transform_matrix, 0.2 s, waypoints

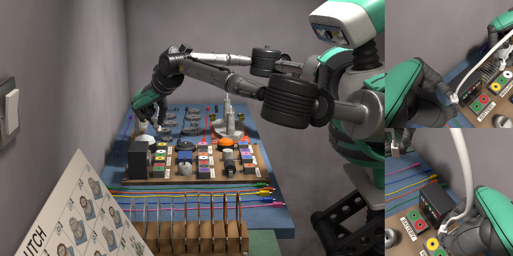R 610 -176 132, -21 33 -92, 82 57 2, 2, tips 15 34 124, 17 55 126, 6 45 63, -10 43 56, -22 42 51. L 600 -18 186, -16 -38 -91, -93 38 0, 0, tips 15 -36 124, 16 -58 126, 7 -45 63, -10 -43 56, -22 -41 51. Base. Camera 489 1377 591, 1 -96 -29, -100 -1 -2
right matrix: -0.527 0.825 -0.205 0.610 0.757 0.565 0.327 -0.176 0.386 0.017 -0.923 0.132; gripper: 0.002; thumb: 0.015 0.034 0.124; index: 0.017 0.055 0.126; middle: 0.006 0.045 0.063; ring: -0.010 0.043 0.056; little: -0.022 0.042 0.051
left matrix: -0.341 -0.927 -0.157 0.600 -0.847 0.376 -0.377 -0.018 0.408 0.004 -0.913 0.186; gripper: 0.000; thumb: 0.015 -0.036 0.124; index: 0.016 -0.058 0.126; middle: 0.007 -0.045 0.063; ring: -0.010 -0.043 0.056; little: -0.022 -0.041 0.051
base: 0.000 0.000 0.000

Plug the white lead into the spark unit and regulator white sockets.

right matrix: -0.563 0.794 -0.229 0.609 0.732 0.608 0.308 -0.209 0.384 0.006 -0.923 0.107; gripper: 0.000; thumb: 0.016 0.047 0.120; index: 0.018 0.042 0.121; middle: 0.006 0.045 0.062
left matrix: -0.360 -0.904 -0.231 0.602 -0.763 0.428 -0.485 -0.033 0.537 0.002 -0.844 0.156; thumb: 0.016 -0.047 0.120; index: 0.018 -0.046 0.122; middle: 0.007 -0.045 0.064; little: -0.021 -0.042 0.052
